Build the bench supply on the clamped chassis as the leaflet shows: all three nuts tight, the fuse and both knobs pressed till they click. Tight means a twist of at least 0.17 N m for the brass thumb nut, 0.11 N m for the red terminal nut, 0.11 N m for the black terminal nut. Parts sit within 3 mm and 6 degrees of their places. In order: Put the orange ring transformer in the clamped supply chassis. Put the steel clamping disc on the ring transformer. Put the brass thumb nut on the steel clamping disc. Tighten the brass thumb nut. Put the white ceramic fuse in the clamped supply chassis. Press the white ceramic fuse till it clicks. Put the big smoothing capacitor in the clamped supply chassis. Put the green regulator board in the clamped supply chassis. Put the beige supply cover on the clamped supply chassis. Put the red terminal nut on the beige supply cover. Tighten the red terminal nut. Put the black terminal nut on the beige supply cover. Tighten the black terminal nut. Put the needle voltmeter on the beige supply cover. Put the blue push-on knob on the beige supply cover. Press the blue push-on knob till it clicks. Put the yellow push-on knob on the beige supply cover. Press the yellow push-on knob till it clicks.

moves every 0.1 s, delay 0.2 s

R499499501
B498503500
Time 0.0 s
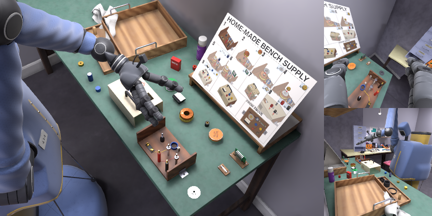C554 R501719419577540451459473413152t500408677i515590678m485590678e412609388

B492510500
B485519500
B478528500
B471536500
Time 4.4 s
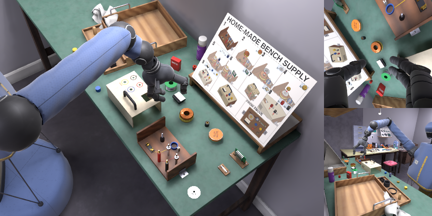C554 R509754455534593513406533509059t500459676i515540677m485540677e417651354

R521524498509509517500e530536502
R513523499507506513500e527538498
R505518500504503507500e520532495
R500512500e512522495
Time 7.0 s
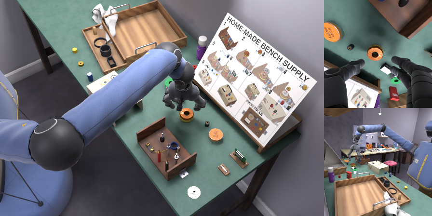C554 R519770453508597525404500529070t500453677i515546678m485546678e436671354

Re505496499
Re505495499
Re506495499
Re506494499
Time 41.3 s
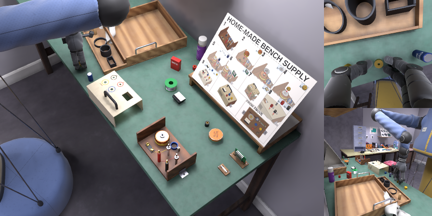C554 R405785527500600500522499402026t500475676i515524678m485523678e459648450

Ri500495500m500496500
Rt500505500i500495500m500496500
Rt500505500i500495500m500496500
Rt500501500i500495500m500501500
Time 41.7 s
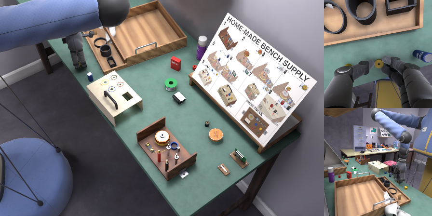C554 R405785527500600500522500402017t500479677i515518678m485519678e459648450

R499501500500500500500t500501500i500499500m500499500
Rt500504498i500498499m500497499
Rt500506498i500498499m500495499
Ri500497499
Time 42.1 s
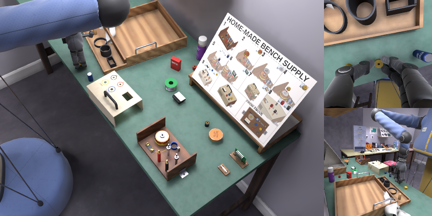C554 R405785527500600500522500402015t500480677i515516678m485519678e459648450

hold
hold
R498496500e501495498
R498490500
R499478500
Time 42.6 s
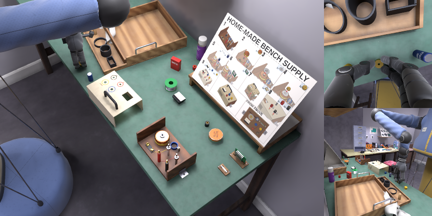C554 R405785527500600500522500402014t500481676i515516678m485518678e459648450

R500469498501500499500
R506464492504501497500
R512465485506502496500
R522469474508503494500
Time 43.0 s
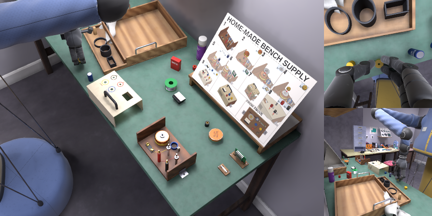C554 R405775527501600502522501402014t500481676i515516678m485518678e459639445

R529474466509503492500e509479440
R533481460510503490500e507483435
R535486459510504489500e505490433
R535489459509505488500e503496436
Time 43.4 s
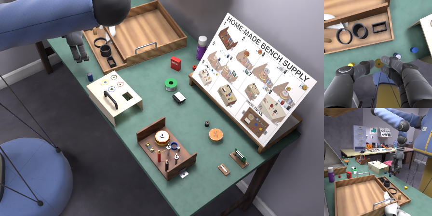C554 R416763515511598514519511402014t500481676i515516678m485518678e463630422

R535490459508505488500e500498437
R535490459507505488500
R536490459505506488500
R536491459503506490500
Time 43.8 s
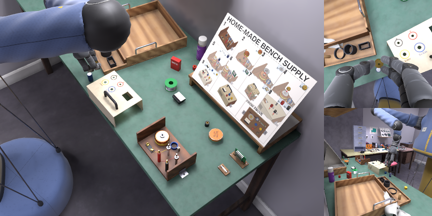C554 R429759499527593524515520403014t500481676i515516678m485518678e463628403

R536491460501506492500e490498444
R536490459499506494500e487493445
R536489460498506497500
R537490460496507500500
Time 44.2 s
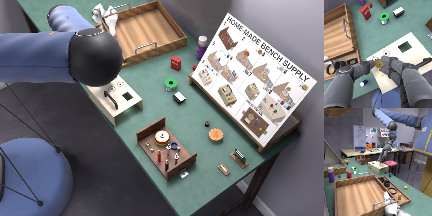C554 R445756481541587526511524403014t500481676i515516678m485518678e460628378

R538489460495507503500
R538488461494506506500e480490455
R538489461494505509500e479489458
R539488461494505512500e480491463
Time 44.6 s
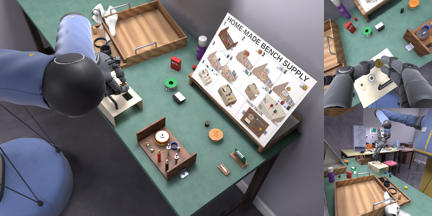C554 R463751461542589517501519402014t500481676i515516678m485518678e450624352

R539488460494505514500e483494470
R539489460494505514500e487495478
R539492460495504515500e491497486
R539498461496503515500
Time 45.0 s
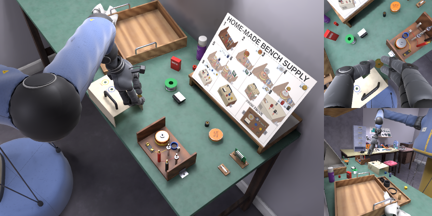C554 R479747443526596507491510401014t500481676i515516678m485518678e443620339

R537506463496503514500
R528519472497503512500
R518531482498502509500
R508538492499501504500e511521511
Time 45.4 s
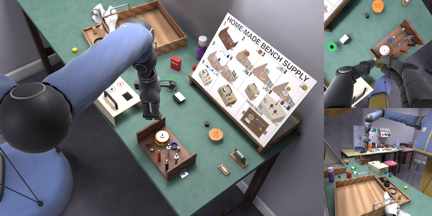C554 R493747429508600503486504401014t500481676i515516678m485518678e442621337

R501538498t500504499m500495498
R498529501
R498519501
R498508501
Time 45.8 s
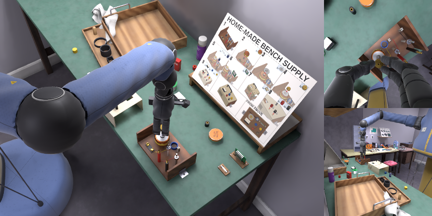C554 R498764423498600501484501401014t500481677i515516678m485518678e447630341

hold
R499498501
hold
hold
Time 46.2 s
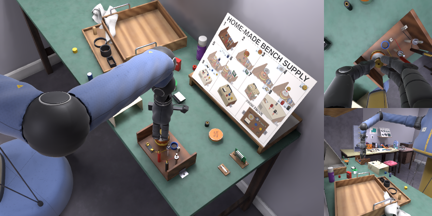C554 R498768423499600501483501401014t500481677i515516678m485518678e447632341

R499499502
R499500503
R499500502500498500500
R499500501500494500500
R499500501500486500500
R498500501500478500500
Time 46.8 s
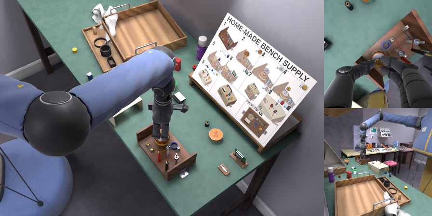C554 R498769424499600501486501401014t500481677i515516678m485518678e447632342

R498500501500472500500e501508499
R498500501500469500500
R498501501500470500500
R498501501500473499500
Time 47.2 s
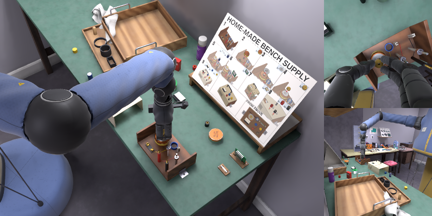C554 R498769424498600501519501402014t500481677i515516678m485518678e448633342

R498501501500478499500
R498502500500483500500
R498502500500490500500
R499502500
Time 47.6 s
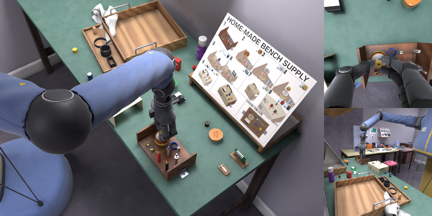C554 R497770424499600501553501415014t500481677i515516678m485518678e448631343

R499501501
hold
hold
R499501501499521500500
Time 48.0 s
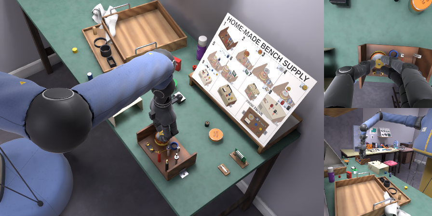C554 R497771424499600501558502419013t500482676i515516678m485518678e448632343

R499501501498542500500
R499501500498550500500
R499500501499551500500e501514498
R499501501500552500500
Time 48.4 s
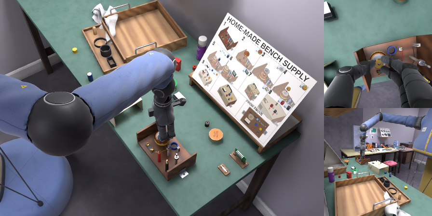C554 R498771424499600500516500401013t500482676i515516678m485518678e448635343

R499500500500552500500
R499500500499551500500e500514497
R499501500499551500500
R499500500499551500500
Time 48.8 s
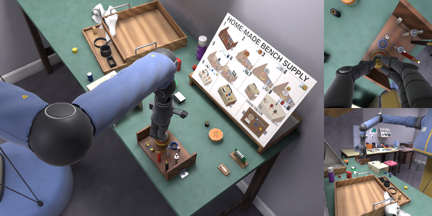C554 R498771424499600500446499416013t500482676i515516678m485518678e448640340

R499500500500551500500e499513496
R499500500500551500500
R499500500499551500500
R499500500499552500500e500513499
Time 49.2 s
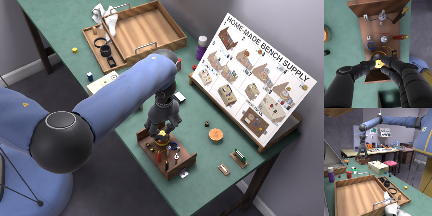C554 R498771423499600500404499474013t500482676i515516678m485519678e447645338

R499500500499552500500
R498500500500552500500
R498500500500551500500e498511496
R498500500500551500500
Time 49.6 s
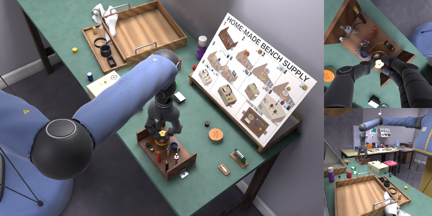C554 R498771423498600500411499546013t500482676i515516678m485518678e446649337

R498500501499551500500
R498500501499551500500
R498500501500551500500
R498500501500551499500e499509497
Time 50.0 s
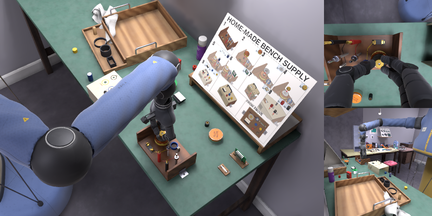C554 R497771422498600499465500594013t500482676i515516678m485518678e446653336

R498500501499551500500
R499500501499552500500
R499500501500552500500e500509499
R498500501500551499500
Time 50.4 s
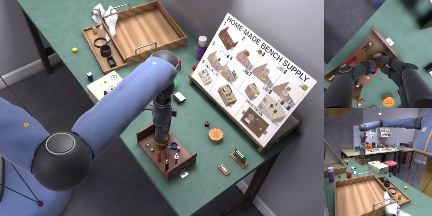C554 R497771422498600499528501596013t500482676i515516678m485518678e445656335

R499499501500551499500
R499500501500552500500e499509499
R499500501500551500500
R499500502500551500500
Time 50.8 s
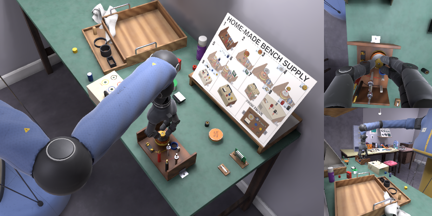C554 R497771423499600500590501545013t500481677i515516678m485518678e445660334

R499500501500547500500
R499500501500529500500
R499500500499512500500
hold
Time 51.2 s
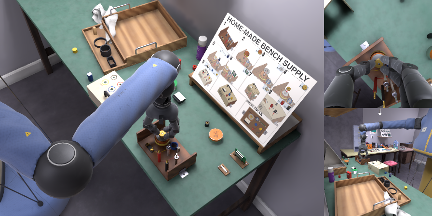C554 R497771423498600500599502488013t500481677i515516678m485518678e445663334

hold
R499499500500500499500t500503499m500497499e501494501
R499499500500499499500t500501500i500499500m500499500e501492501
R499499500500499500500t500499500i500501500m500501500e501494501
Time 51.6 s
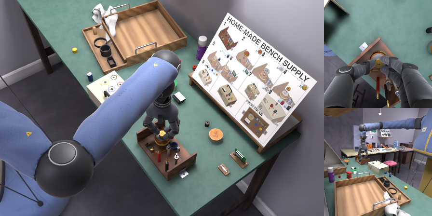C554 R497771423499600499599501484013t500481677i515516678m485518678e445662335

R499499500500498500500t500498500i500503500m500503500
R499498500500492500500t500497500i500504500m500504500
R499498500500483500500t500496500i500505500m500504500
R499498499500470500500i500503500m500502500
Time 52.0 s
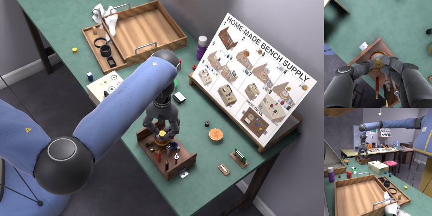C554 R497771423499600499600501490018t500479677i515518678m485520678e445660335

R499498500500458500500i500503500e501494501
R499497500501452500500
R499498500500451500500
R499497499500451500500i500501500e502492502
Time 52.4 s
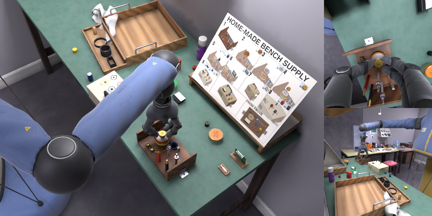C554 R497772423499600499593501536023t500476677i515521678m485522678e445658335

R499499500500451500500
R500498500501451500500m500501500
R500500500500451500500e502494501
R501498500500451500500
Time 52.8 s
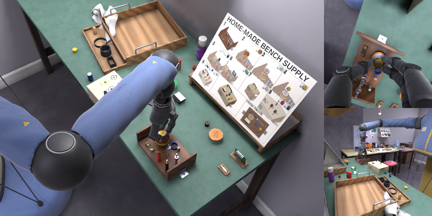C554 R497771423499600500539501592024t500476677i515522678m485522678e445655335

R500498501500451500500
R499499501500451500500e502492504
R500498502500450500500
R500498502500451500500
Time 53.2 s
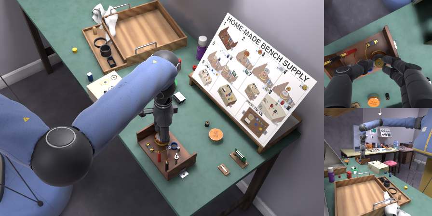C554 R498771422498600499468500595025t500476677i515522678m485523678e446651336

R500499502501451500500e501493502
R500498501501451500500
R499498501500451500500
R498499502500451500500e502492504
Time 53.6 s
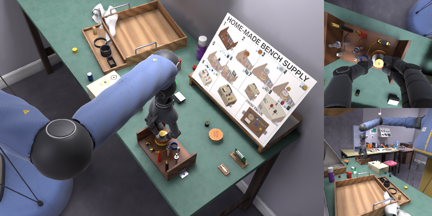C554 R498771423498600500413499550024t500476677i515522678m485523678e447647338

R499498502500451500500
R499498502500451500500e502490505
R498499502501450500500
R498498502501450500500e501490504
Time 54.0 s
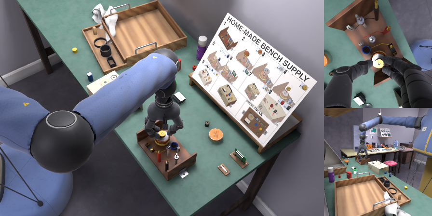C554 R498771423498600499402498480024t500476677i515522678m485523678e448642340

R498498501500449500500
R498498502500449500500
R498498502501449500500e501491504
R498499501501449500500
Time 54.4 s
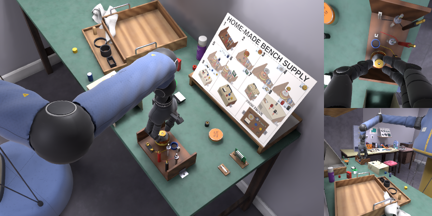C554 R498771424498600499441498419024t500476677i515522678m485523678e448638342

R498498500501448500500e501487506
R497499501500449500500
R497497501500449500500
R497499500500449500500
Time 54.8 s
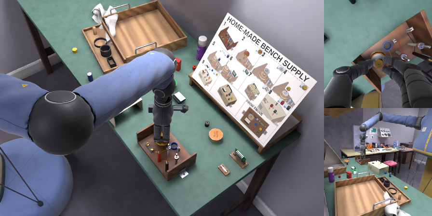C554 R498771424498600499512500401024t500476677i515522678m485523678e449632344

R498500499501448500500e501489506
R498501500501457500500
R498500500500476500500
R499500500
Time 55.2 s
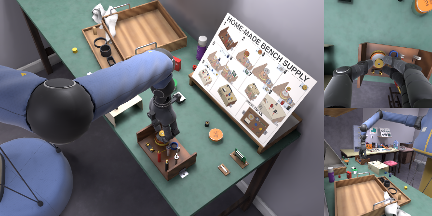C554 R497772423498600499570501428024t500476677i515522678m485523678e449628346

R499499500500499500500
hold
hold
hold
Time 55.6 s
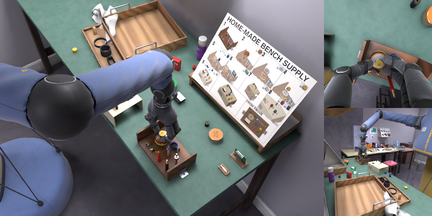C554 R497772423498600499579501438024t500476677i515522678m485523678e449627347

Rt500506499i500495500m500496500
R500499501500501499500
Rt500505500i500495500m500496500
R499498500t500499500i500495500m500496500
R499498500500501500500t500499500i500499500m500496500
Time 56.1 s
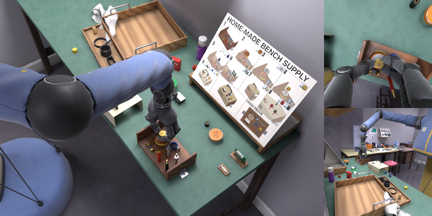C554 R497772424499600500578500437017t500480677i515518678m485519678e449627347

R499499500500503500500t500502499m500499500
R499499501500509500500t500507498i500498499m500499499
R499498501500517500500t500509497i500495498m500497498
R499498501500531500500t500509497m500496498
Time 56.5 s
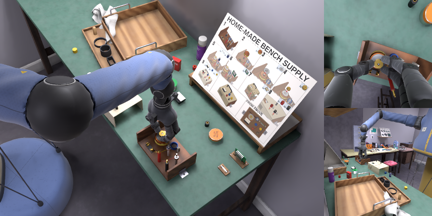C554 R497772423499600500574501433016t500480676i515517678m485518678e449627347

R500498501500543500500i500494498m500495498e500513495
R500498501500549500500
R500498501500551500500
R500498501499552500500i500495498m500496499e500515495
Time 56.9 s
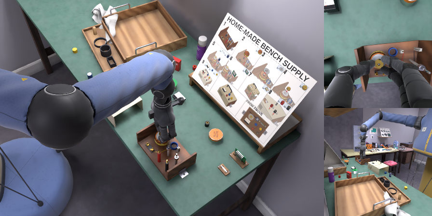C554 R497772424499600500527500404014t500481676i515517678m485518677e448632344

R500498501499551500500
R500498501499551500500
R500498500500551499500e499513495
R500498500500551499500
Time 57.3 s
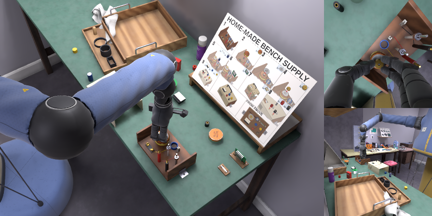C554 R498772424499600500454499411014t500481676i515517678m485518678e448638342

R500498499500551500500
R500498499500552500500e499513496
R500498500499551500500
R499498500499551500500
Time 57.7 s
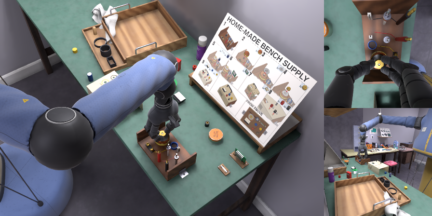C554 R498772423499600500409499458014t500481676i515517678m485518678e447641340

R499498500500551500500e499512497
R499498499500550500500
R499497500500549500500
R498498500500549500500e498511495
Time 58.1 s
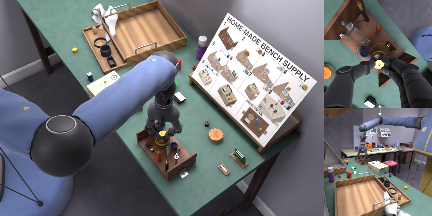C554 R498772423499600500408499539014t500482676i515517678m485518678e447647338

R498498500500549500500
R498497501499549500500
R498498501499549500500e500510498
R499498501500549500500
